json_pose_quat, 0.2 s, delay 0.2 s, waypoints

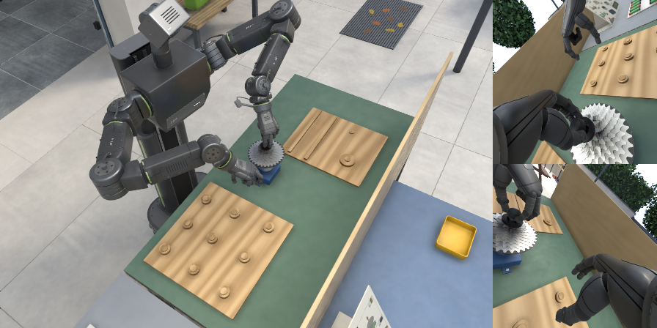R 513 -90 212, 0 0 -100, 76 65 0, 60, tips 12 3 105, 20 76 105, 5 76 105, -8 34 55, -18 33 50. L 437 96 191, 0 1 -100, -88 47 0, 17, tips 12 -25 104, 21 -53 105, 5 -56 106, -8 -34 48, -18 -34 44. Base. Camera 1067 -626 1259, -45 44 -78, 74 67 -4
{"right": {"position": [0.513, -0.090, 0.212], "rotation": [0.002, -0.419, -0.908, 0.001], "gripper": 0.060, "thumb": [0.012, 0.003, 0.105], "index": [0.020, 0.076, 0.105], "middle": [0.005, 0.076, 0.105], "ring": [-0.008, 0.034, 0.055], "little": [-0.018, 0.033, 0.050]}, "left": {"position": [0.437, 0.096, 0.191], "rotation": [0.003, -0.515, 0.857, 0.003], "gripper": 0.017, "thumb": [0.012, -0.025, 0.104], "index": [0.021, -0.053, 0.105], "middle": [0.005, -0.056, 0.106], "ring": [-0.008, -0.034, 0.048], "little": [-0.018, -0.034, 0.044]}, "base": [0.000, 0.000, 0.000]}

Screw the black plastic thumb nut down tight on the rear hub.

{"right": {"position": [0.513, -0.091, 0.212], "rotation": [0.003, -0.412, -0.911, 0.000], "gripper": 0.059, "thumb": [0.013, 0.004, 0.105], "little": [-0.018, 0.033, 0.049]}, "left": {"rotation": [0.003, -0.069, 0.998, -0.007], "gripper": 0.002, "thumb": [0.013, -0.035, 0.101], "index": [0.019, -0.047, 0.104], "middle": [0.005, -0.050, 0.103], "ring": [-0.008, -0.035, 0.048]}}
